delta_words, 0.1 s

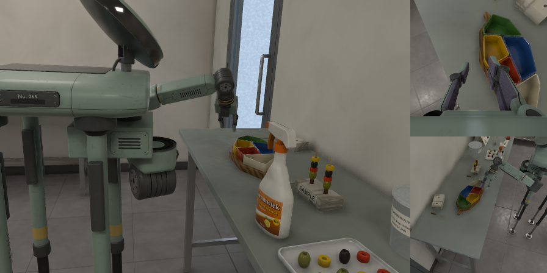R 115 322 1345, 16 80 58, 97 -1 -24, 40. Base. Camera 1416, 1 27 96, 100 -5 0

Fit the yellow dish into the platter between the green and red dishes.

R left 4 near 8 ccw 1
